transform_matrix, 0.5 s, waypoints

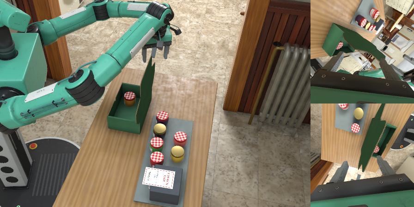R 652 -51 348, -2 9 -100, -97 -23 0, 77. L 675 139 237, -24 -85 -47, 27 -53 80, 98. Base. Camera 568 -1121 1172, 6 70 -71, 100 -6 3
right matrix: 0.227 -0.974 -0.022 0.652 -0.969 -0.228 0.092 -0.051 -0.095 0.001 -0.995 0.348; gripper: 0.077
left matrix: 0.932 0.272 -0.238 0.675 -0.062 -0.527 -0.847 0.139 -0.356 0.805 -0.475 0.237; gripper: 0.098
base: 0.000 0.000 0.000

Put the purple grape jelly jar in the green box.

right matrix: 0.144 -0.990 -0.016 0.698 -0.980 -0.144 0.136 -0.088 -0.137 -0.004 -0.991 0.234; gripper: 0.085
left matrix: 0.932 0.272 -0.238 0.674 -0.063 -0.527 -0.847 0.138 -0.356 0.805 -0.474 0.237
